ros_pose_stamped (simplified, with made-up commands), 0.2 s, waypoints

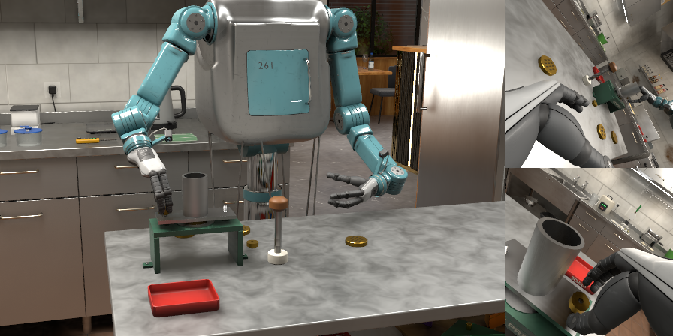R 475 -450 142, 17 17 -97, 99 -6 16, 47, tips 16 15 125, 22 77 125, 4 78 125. L 326 70 97, -37 -92 13, -87 39 31, 96, tips 15 12 123, 21 -106 124, 4 -106 125. Base. Camera 1802 -787 556, -90 37 -23, 38 92 1
right_pose: {position: {x: 0.4748, y: -0.4496, z: 0.1422}, orientation: {x: -0.718, y: -0.686, z: -0.118, w: 0.003}}
right_gripper: {position: 0.0471}
right_thumb: {thumb_x: 0.0158, thumb_y: 0.0153, thumb_z: 0.1246}
right_index: {index_x: 0.0215, index_y: 0.0771, index_z: 0.1254}
right_middle: {middle_x: 0.0041, middle_y: 0.0777, middle_z: 0.1250}
left_pose: {position: {x: 0.3257, y: 0.0695, z: 0.0971}, orientation: {x: 0.451, y: -0.482, z: 0.316, w: 0.681}}
left_gripper: {position: 0.0960}
left_thumb: {thumb_x: 0.0151, thumb_y: 0.0119, thumb_z: 0.1231}
left_index: {index_x: 0.0212, index_y: -0.1056, index_z: 0.1243}
left_middle: {middle_x: 0.0041, middle_y: -0.1062, middle_z: 0.1253}
base: {forward: 0.0000, left: 0.0000, turn_left: 0.000}

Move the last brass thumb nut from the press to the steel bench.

right_pose: {position: {x: 0.4736, y: -0.4490, z: 0.1400}, orientation: {x: -0.733, y: -0.675, z: -0.089, w: 0.002}}
right_gripper: {position: 0.0413}
right_thumb: {thumb_x: 0.0148, thumb_y: 0.0214, thumb_z: 0.1246}
right_index: {index_x: 0.0215, index_y: 0.0721, index_z: 0.1254}
right_middle: {middle_x: 0.0041, middle_y: 0.0737, middle_z: 0.1250}
left_pose: {position: {x: 0.3257, y: 0.0696, z: 0.0969}, orientation: {x: 0.451, y: -0.482, z: 0.316, w: 0.681}}
base: {forward: 0.0001, left: 0.0000, turn_left: 0.000}
